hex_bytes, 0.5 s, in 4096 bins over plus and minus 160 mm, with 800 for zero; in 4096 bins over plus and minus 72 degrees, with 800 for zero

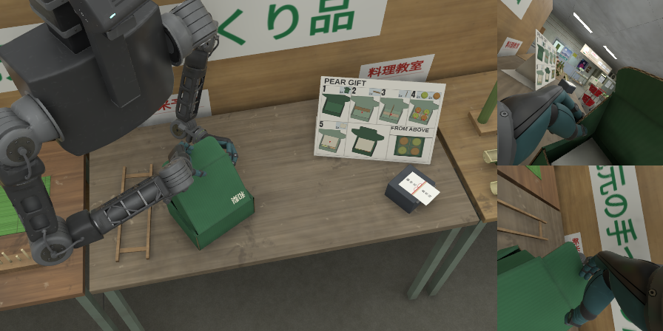R -212 1277 908, 48 78 40, -62 -2 78, 74, tips 15 2 125, 20 90 125, 4 92 125, -12 92 122. L -120 1406 989, 31 28 -91, -95 15 -27, 0, tips 14 -38 125, 24 -54 127, 6 -51 124, -10 -43 56. Base. Camera 2349, -3 82 57, 100 4 0

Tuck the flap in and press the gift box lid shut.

9647B39BE85A8047BB3E98008198008147E57FD7FF7E38038007DF800800800800800800800FFF800800800800800800800800800800800800800800800
